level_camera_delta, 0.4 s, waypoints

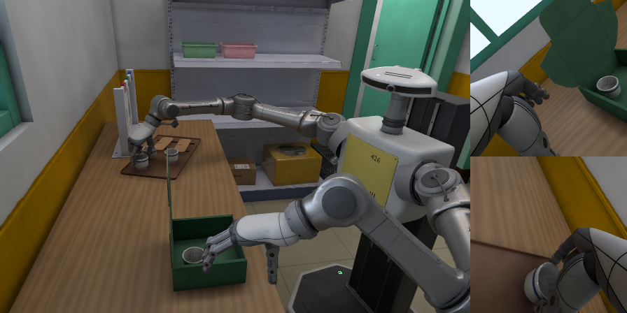R -358 571 1159, -13 98 11, -62 1 -78, 35, tips 13 15 134, 16 85 136, 7 47 80, -11 43 71. L 30 441 454, -21 98 2, 97 21 -12, 104, tips 9 10 133, 25 -112 135, 6 -113 135, -11 -113 131. Base. Camera 619, 2 43 90, 100 -4 0

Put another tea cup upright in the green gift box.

R512452474500500500484t501512499i501487499m500500495r500500495 L501500499 B500500500
